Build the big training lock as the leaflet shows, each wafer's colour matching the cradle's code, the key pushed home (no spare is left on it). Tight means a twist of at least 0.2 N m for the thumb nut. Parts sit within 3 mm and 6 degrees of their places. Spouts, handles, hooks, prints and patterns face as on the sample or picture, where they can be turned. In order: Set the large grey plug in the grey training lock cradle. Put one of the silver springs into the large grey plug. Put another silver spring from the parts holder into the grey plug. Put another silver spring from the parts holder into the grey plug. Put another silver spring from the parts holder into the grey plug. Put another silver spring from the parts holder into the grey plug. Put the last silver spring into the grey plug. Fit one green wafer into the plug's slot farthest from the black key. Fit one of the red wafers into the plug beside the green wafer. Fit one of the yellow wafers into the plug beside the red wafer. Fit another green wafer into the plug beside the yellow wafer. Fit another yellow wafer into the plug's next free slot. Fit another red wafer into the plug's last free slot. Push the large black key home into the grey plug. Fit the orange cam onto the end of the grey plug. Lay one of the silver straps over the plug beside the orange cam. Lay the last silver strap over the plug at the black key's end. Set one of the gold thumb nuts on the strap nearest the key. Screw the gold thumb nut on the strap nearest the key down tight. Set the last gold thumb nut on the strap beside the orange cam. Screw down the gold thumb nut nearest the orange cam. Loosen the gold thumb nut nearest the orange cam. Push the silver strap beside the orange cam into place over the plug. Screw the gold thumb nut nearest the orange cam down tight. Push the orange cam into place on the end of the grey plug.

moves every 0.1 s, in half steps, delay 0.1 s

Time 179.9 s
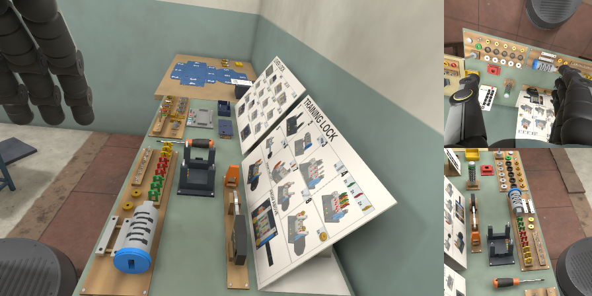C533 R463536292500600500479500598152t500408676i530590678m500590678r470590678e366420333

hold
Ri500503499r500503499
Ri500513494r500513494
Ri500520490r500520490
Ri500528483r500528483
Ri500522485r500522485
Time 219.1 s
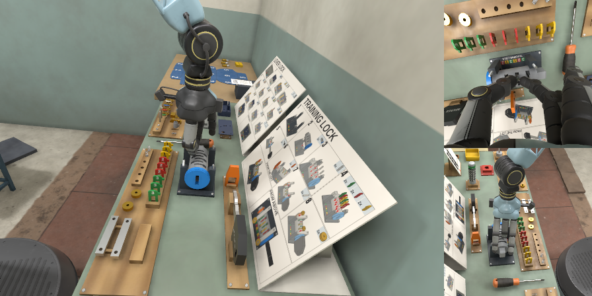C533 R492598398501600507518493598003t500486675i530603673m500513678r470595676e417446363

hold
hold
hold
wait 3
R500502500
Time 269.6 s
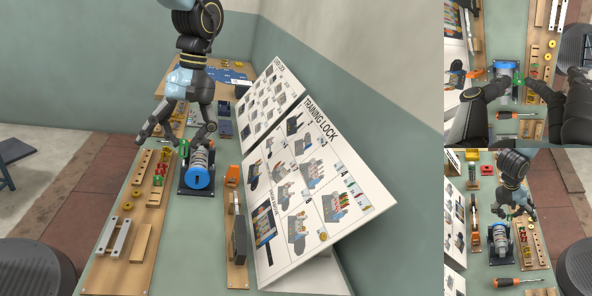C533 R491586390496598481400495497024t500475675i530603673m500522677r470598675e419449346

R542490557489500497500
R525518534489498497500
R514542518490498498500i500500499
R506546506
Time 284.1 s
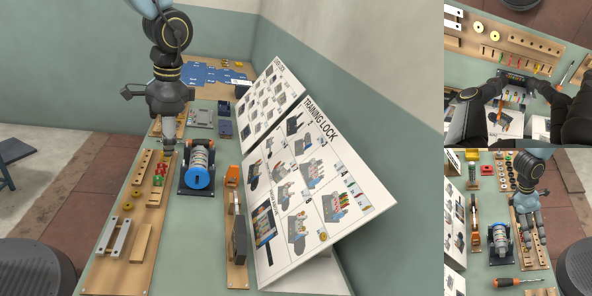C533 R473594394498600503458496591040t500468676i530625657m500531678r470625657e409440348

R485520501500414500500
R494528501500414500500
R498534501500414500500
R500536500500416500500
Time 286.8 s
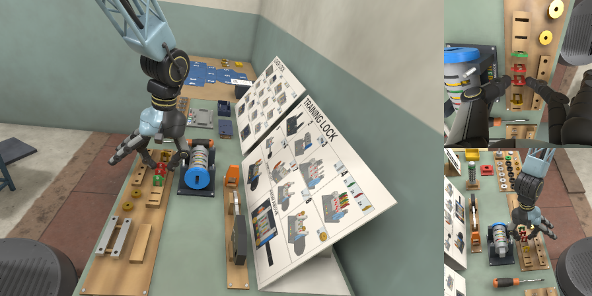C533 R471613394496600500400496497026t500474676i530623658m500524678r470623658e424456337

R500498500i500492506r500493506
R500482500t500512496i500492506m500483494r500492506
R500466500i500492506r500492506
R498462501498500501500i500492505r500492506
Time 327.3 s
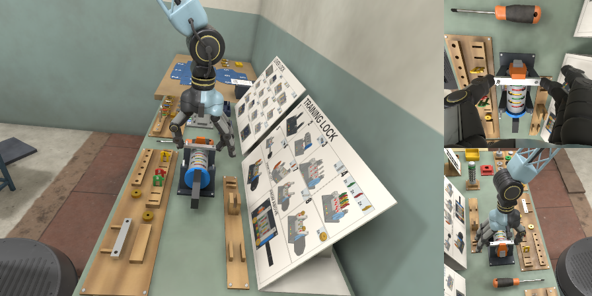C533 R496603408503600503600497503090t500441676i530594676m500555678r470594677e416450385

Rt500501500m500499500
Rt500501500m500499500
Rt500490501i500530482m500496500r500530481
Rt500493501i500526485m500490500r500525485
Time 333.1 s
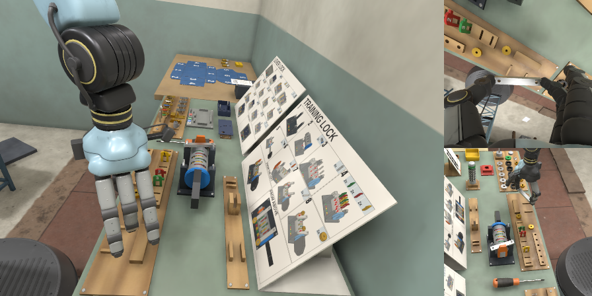C533 R466597345502600499557498418090t500442676i530598675m500556678r470597676e401434367

R569494588498438501500
R569494588500436500500
R567494587502436499500
R569494586502438499500
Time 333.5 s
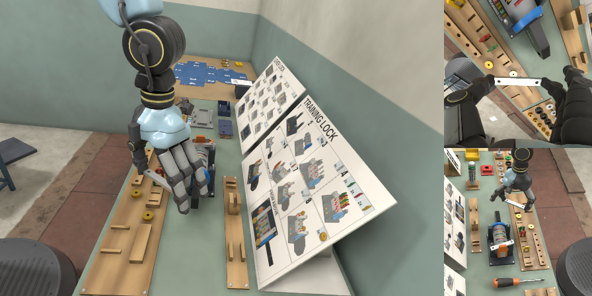C533 R483596366501600499591498459090t500442676i530597676m500556678r470595676e407439371

R568494584502440499500
R557496574502448499500
R545498555502460499500
R528502535501476497500
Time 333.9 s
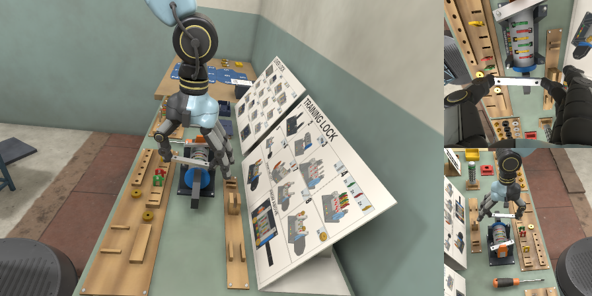C533 R494595381501600500600499495090t500442676i530597676m500556678r470595676e413444373

R514508518501488497500
R504508507
hold
hold
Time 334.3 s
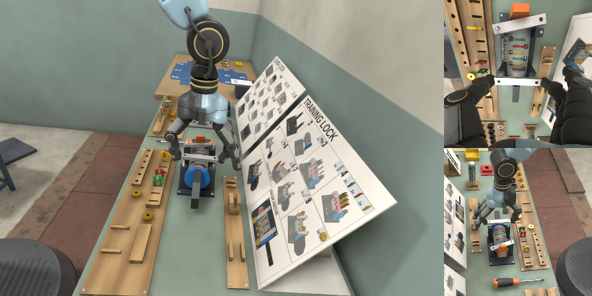C533 R497596384502600500600498504090t500442676i530597676m500556678r470595676e414445374

hold
hold
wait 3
R497502499503500501500
R496506497504500500500
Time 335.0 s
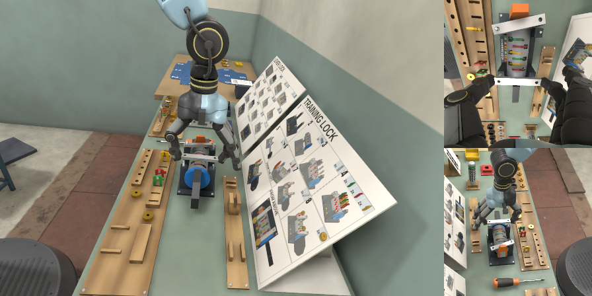C533 R497596385502600501600498503090t500442676i530597676m500556678r470595676e414445373

R498508496504500498500
R499506498
R498504501
R500504500
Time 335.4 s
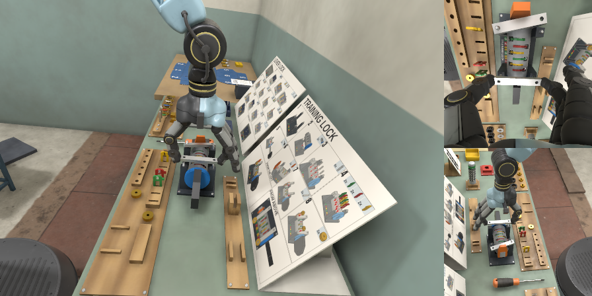C533 R497598384503600503600497503090t500442676i530597676m500556678r470595676e415445372

hold
R500500500
hold
hold
R500506500
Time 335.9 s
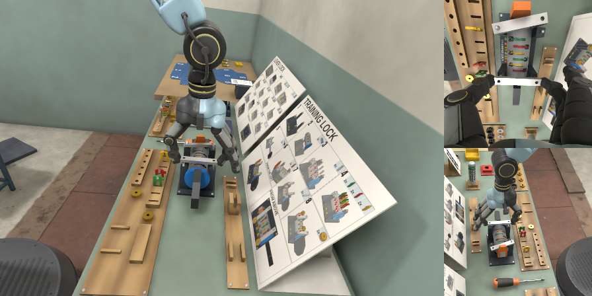C533 R497598384503600503600497503090t500442676i530597676m500556678r470595676e415446372

R500510500
R500510500
R500508500
R498510501
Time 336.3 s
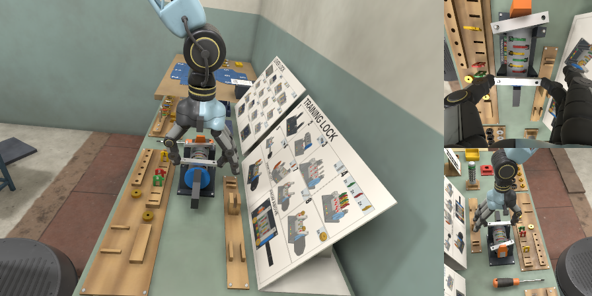C533 R497600384503600503600497503090t500442676i530597676m500556678r470595676e416447372

R498512501
R500512500
R500508500
R500504500
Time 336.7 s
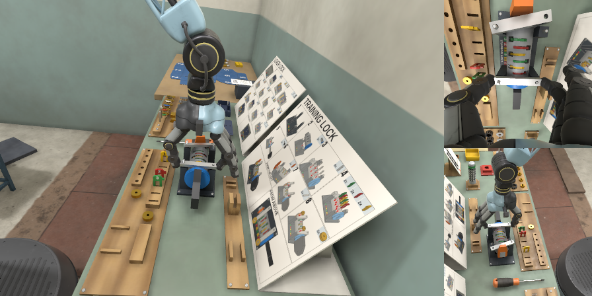C533 R497603384503600503600497503090t500442676i530597676m500556678r470595676e417448372

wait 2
Rt500506500m500490500
Rt500501500m500500501
Rt500501500m500499500
Rt500501500
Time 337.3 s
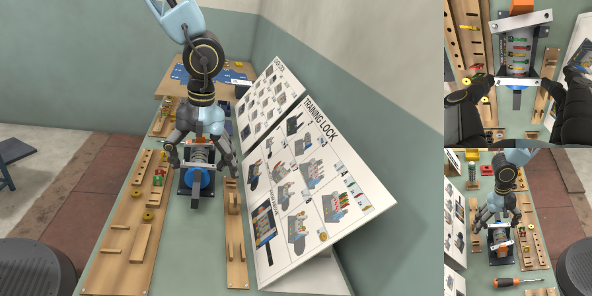C533 R497603384503600503600497503093t500441676i530597676m500558678r470595676e417448372

Rt500489501i500527482m500496500r500529481
Rt500493501i500522486m500489500r500524485
R500492500t500500501i500509494m500484499r500511493
R500480500t500505501i500496503m500483499r500492505
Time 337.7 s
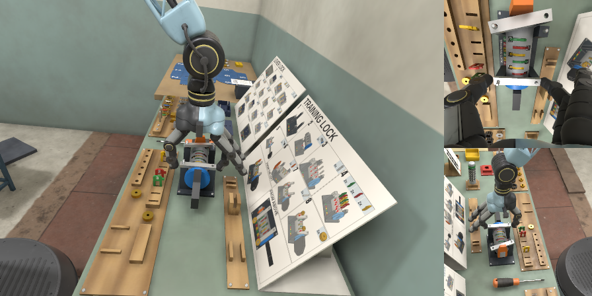C533 R497602384503600503600497503096t500435677i530617664m500554678r470617663e417448372

R497468499500492500500t500504500i500492506m500487499r500492505
R496462500501478502500t500505500i500492505m500485499r500492505
R496458500499458503500i500493504m500485499r500492505
R496452497498434501500t500510499i500495503m500478497r500492505
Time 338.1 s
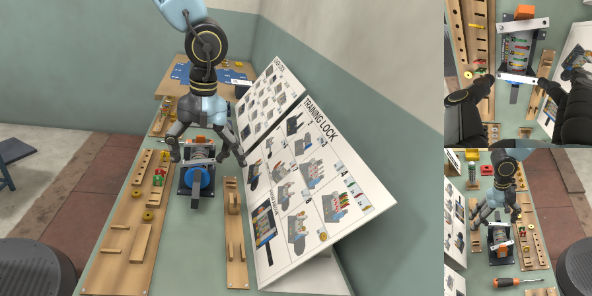C533 R497595384502600503598497520080t500440677i530606671m500543678r470606670e414444369

R496454497500420500500t500513499i500493504m500484497r500492504
R493464490498414501500m500489497r500492504
R486486482498410501500t500497499i500521485m500511496r500524483
R478510476498410501500t500497499m500511492
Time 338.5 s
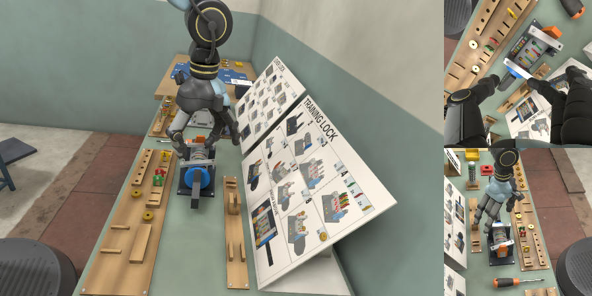C533 R495588382500600503559498581062t500448676i530612667m500534673r470610668e411441359

R474528468498410501500t500500499m500506488
R473534467500410500500t500507496m500496488r500508494
R470534466500410500500t500510491m500492493
R470534466498410501500t500511487m500491497
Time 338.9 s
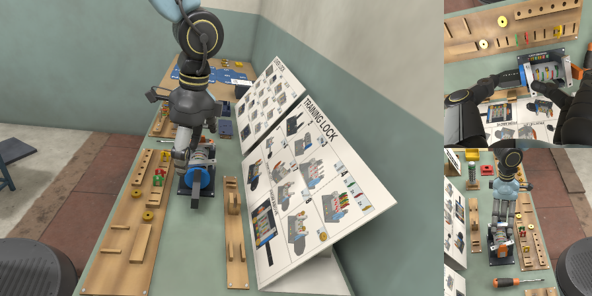C533 R489594375499600502502498600056t500454672i530624657m500533661r470625656e412443348

R471536468498412501500t500511485m500497499
R470536466500412500500t500510490m500496500
R468536465500410500500t500508495
R470534466499410498500t500506499
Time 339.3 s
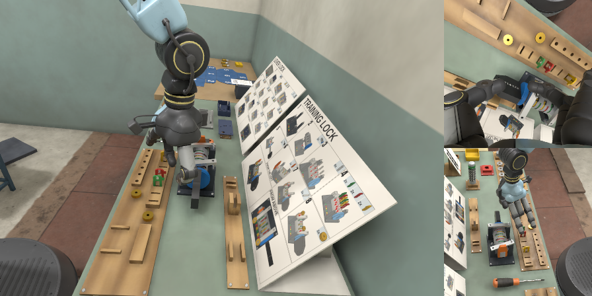C533 R482602368498600500438499579037t500467658i530625657m500527660r470625657e414446337

R471534468499410498500t500502502m500499500
R469536467500412500500t500496503i500498502m500494498r500498501
R470534464500412500500t500502500i500500499m500500499r500500499
R470534466502410499500m500501500r500501499
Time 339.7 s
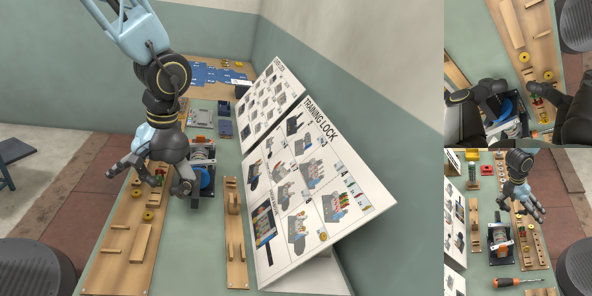C533 R476609361499600499402500521033t500468659i530624658m500523659r470623658e414450325

R472532469502416499500
R476528472500428500500i500503497
R482526480500448500500i500503497
R490524490500472500500t500501500i500503497
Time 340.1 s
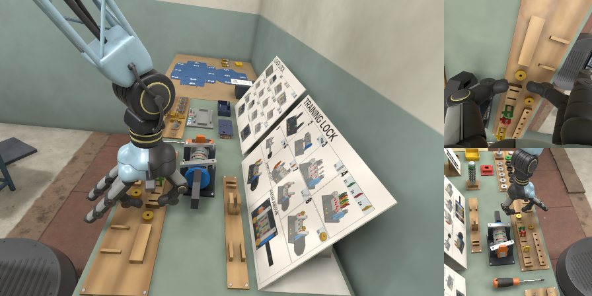C533 R471616355500600500405500467032t500471658i530620661m500526660r470625657e414454314

R494518497500488500500
Ri500503497
Ri500503497
Ri500503497
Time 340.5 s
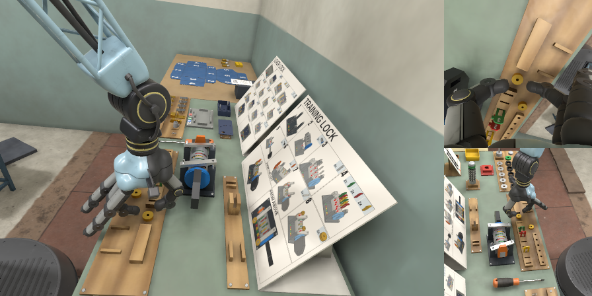C533 R470618354500600500407500462031t500471658i530617664m500526660r470625657e415456313

Ri500504497
hold
hold
Ri500505496
Ri500505496
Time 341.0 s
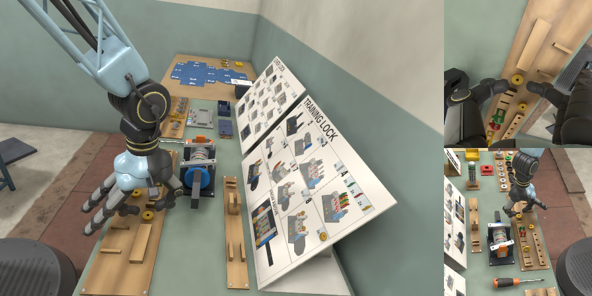C533 R470618354500600500407500462031t500471658i530621661m500526660r470625657e415456313

hold
hold
R500508500i500502498
R498516501
R499518503
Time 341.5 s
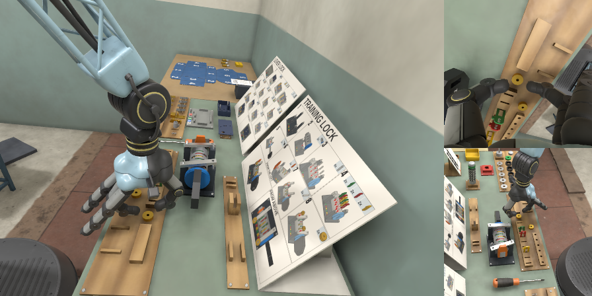C533 R470619354500600500407500463031t500471658i530623659m500526660r470625657e416457313

R499514503t500502500i500502498m500499500
R500510500t500505500m500495500
hold
Rt500504500m500495500
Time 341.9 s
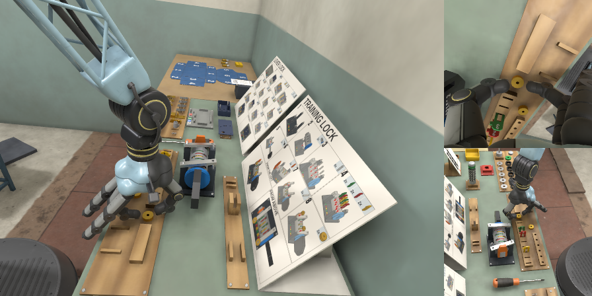C533 R470622355500600500407500462024t500475658i530622660m500522660r470625657e418458314

Rt500503500m500495500
Rt500503500m500495500
Rt500503500m500495500
Rt500504499m500495500
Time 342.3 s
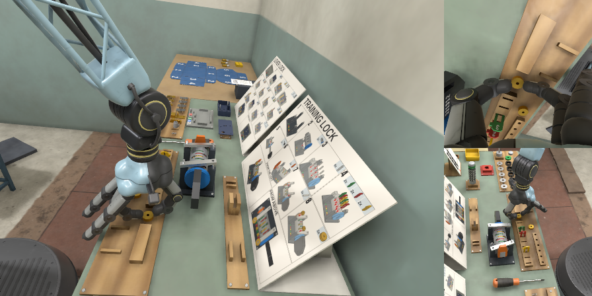C533 R470622355500600500407500462017t500477658i530622660m500518660r470625657e417458314

Rt500500499m500499499
Rt500502498i500501499m500496498r500497503
R500502500t500503497i500497503m500493496r500493506
Rt500504497i500493506r500493506
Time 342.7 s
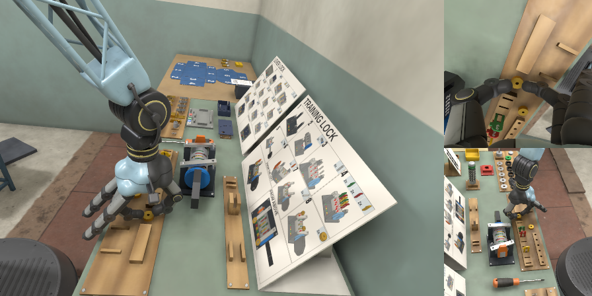C533 R470622355500600500407500462016t500477658i530621660m500517660r470624658e417458314

Rt500506497i500491507m500492496r500492506
Rt500506498i500492506r500492506
Ri500494505r500492506
Ri500495503r500492505
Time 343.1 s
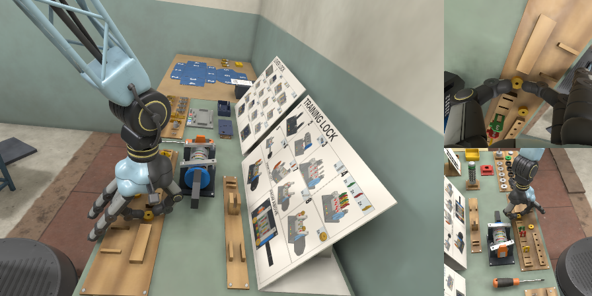C533 R470622355500600500407500462016t500477658i530612667m500517660r470614666e418458314

R500498500r500492505
R500488500r500492505
R500476500r500492505
R500460504
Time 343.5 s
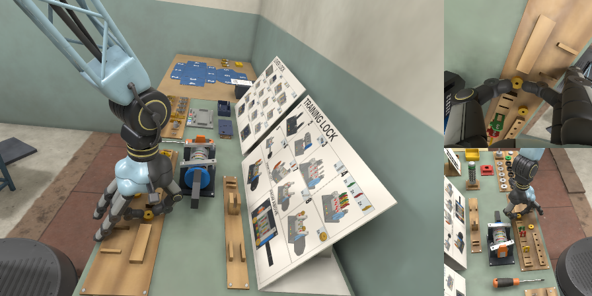C533 R470620355500600500407500463016t500478658i530602674m500517660r470604672e416456313

R505450513500496500500
R518450529
R530456548501496502500
R538458566501494502500
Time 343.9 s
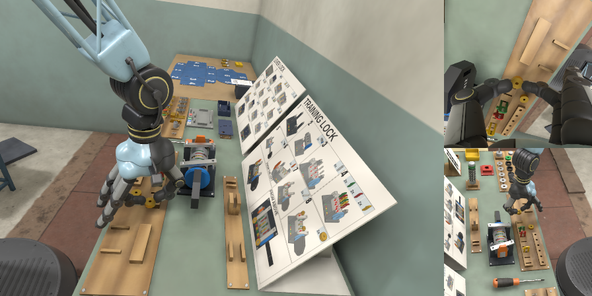C533 R473610359500600500408500461016t500478658i530602674m500517660r470600675e413453315

R541456573500492500500
R542454575500492500500
R541454573500494500500
R535462561500496500500
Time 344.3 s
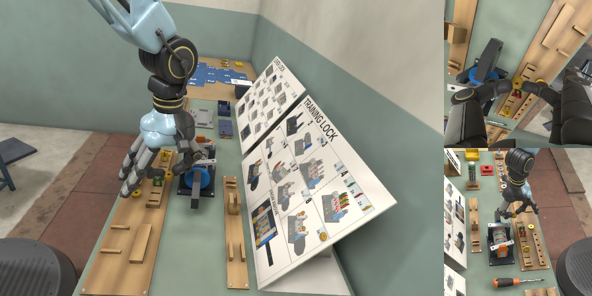C533 R482600375500600500410500456016t500478658i530602674m500517660r470600675e416453322

R525472548500496500500
R517488527
R509502513
hold
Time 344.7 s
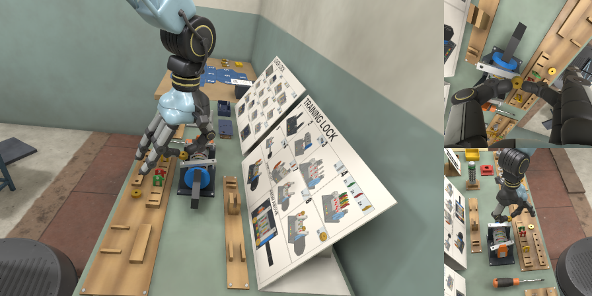C533 R487596384499600500411499454016t500478658i530602674m500517660r470600675e419454325

hold
R500498500
hold
hold
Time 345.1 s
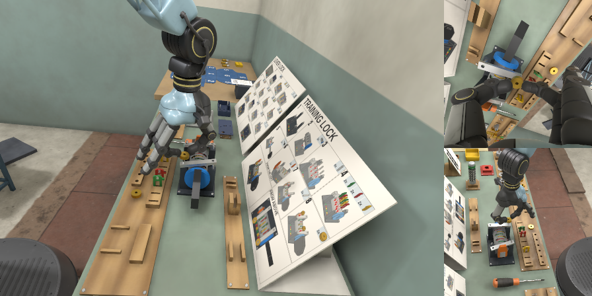C533 R487596384500600500411500454016t500478658i530602674m500517660r470600675e419454325

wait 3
R498504501
R498506501
R498506501
R500506500
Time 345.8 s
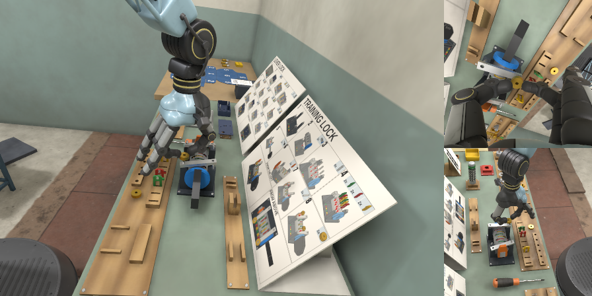C533 R487597384500600500411500454016t500478658i530602674m500517660r470600675e419454326

R500506500
R500504500
hold
hold
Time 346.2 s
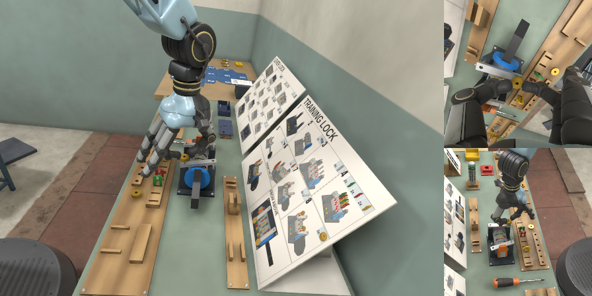C533 R487598384500600500411500454016t500478658i530602674m500517660r470600675e420455326

R500506500
R500510500
R500508500500510500500
R498504501500522500500t500504498i500505497m500494498
R500502500500528500500t500501499i500502499m500498499
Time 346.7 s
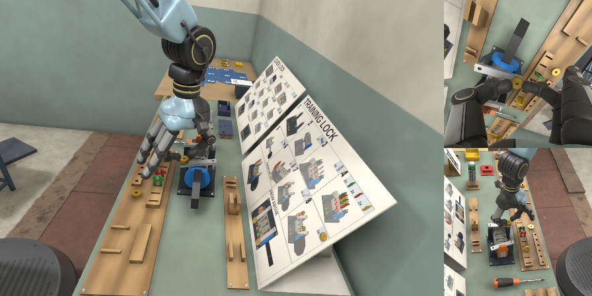C533 R487600384500600500409500458016t500478658i530602674m500517660r470600675e420455327

R500502500500526500500t500499500i500501500m500500499
R500500500500516500500m500501500
Rt500498500
R500500500t500498500i500498501m500502500
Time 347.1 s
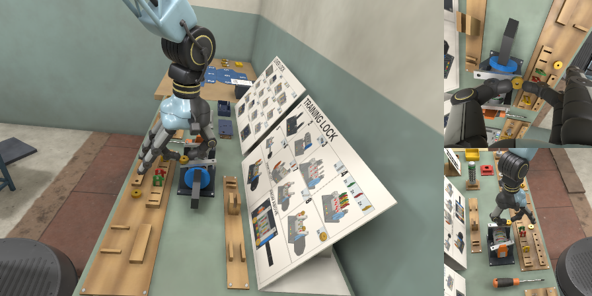C533 R487600384500600500404500473017t500477658i530602674m500518660r470600675e420454329

Rt500497500i500507496m500505500r500508495
Rt500496500i500514490m500506500r500514491
R500506500t500497500i500513492m500505500r500515490
R500516500i500511492r500515489
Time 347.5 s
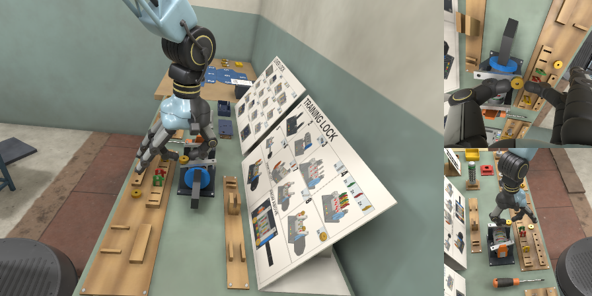C533 R487601384500600500404500473027t500473658i530615665m500524660r470613666e420454329

R506518503i500511491r500512491
R518508508i500506495r500509493
R521502518t500499501i500505496
R515502533i500504496
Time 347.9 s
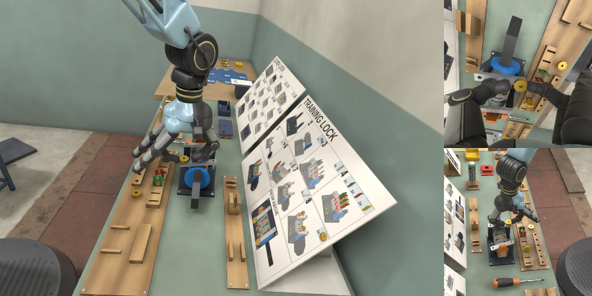C533 R489602386500600500404500473032t500474657i530621660m500529661r470624658e423457330

R497502533m500495499r500501499
R477502517i500504497m500492498
R463498495i500503497
R456498485i500503497m500499500
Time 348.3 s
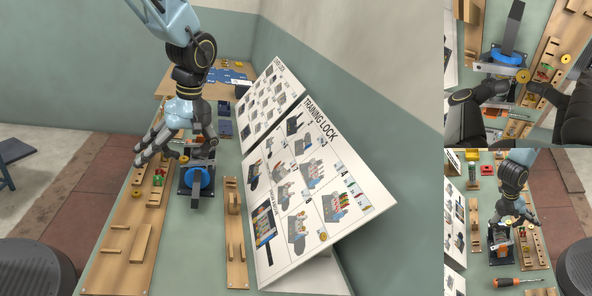C533 R485603389500600500404500473028t500473658i530623658m500524660r470624658e422455332

R474500480
R501500472500500500500
R513500461t500502499m500501500
R509502450
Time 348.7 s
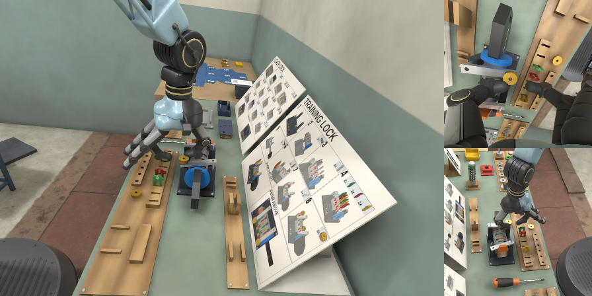C533 R484602385500600500404500472032t500468659i530624657m500524660r470623658e420453330

R509502457t500506498
R520504478t500509497
R531504504t500508497
R537500514t500504499
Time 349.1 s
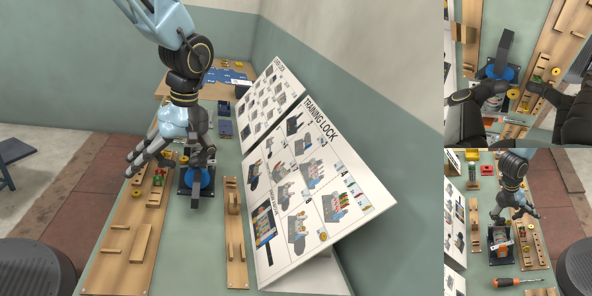C533 R488603380500600500404500473026t500475657i530624657m500524660r470623658e421456327

R524500519
R502502529t500499501
R492502540
R495502550t500497502m500496499
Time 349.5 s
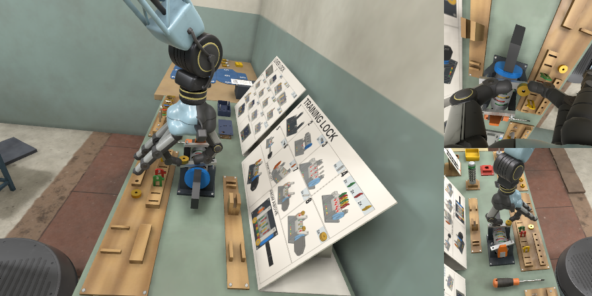C533 R490602385500600500404500473031t500476657i530624657m500531662r470623658e423457330

R492502540t500497502m500492498
R478502514t500498501m500491498
R462500493
R456498485m500499500
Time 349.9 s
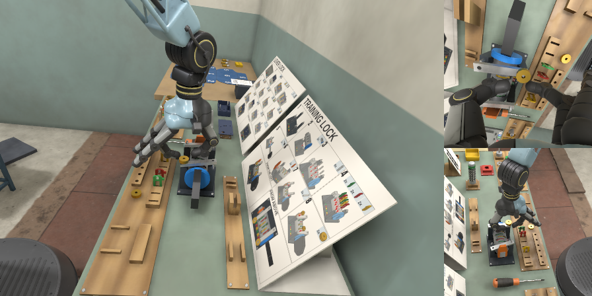C533 R485603389500600500404500473026t500474658i530624657m500523660r470623658e422455333

R474498480m500502500
R501500472
R513502461t500501499
R509502450
